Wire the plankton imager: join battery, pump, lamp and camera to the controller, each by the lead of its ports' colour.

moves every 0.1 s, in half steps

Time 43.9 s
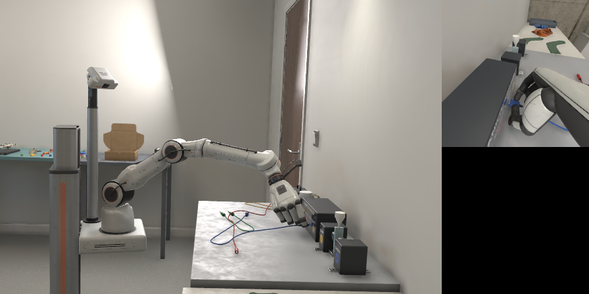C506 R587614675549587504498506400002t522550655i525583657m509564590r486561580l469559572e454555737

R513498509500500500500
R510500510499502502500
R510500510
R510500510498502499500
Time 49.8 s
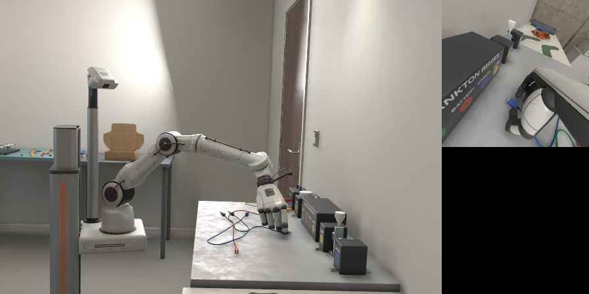C506 R567622674526597503504502400019t524538655i524595657m509563602r486558590l469556580e447547738

Rm500499504
Rr500499502l501500502
R497492501l501500502
R497486501
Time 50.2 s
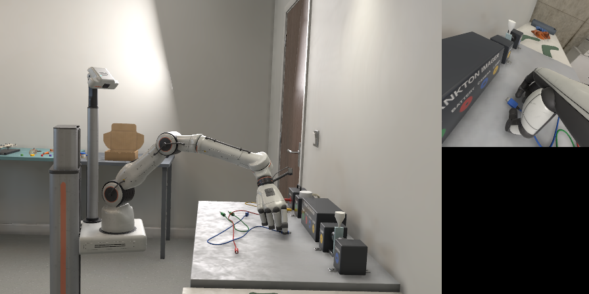C506 R567622674526597503504502400019t524538655i524595657m509562605r486557594l470556583e447547738

R489478505l500499502
R480472508
R473474511
R472484510
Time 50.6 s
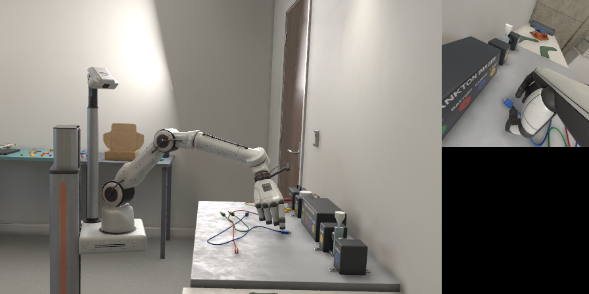C506 R564617675526596503504502400019t524538655i524595657m509562605r486557594l469555584e443543740

R481494506
hold
hold
Rt500502500i500498500
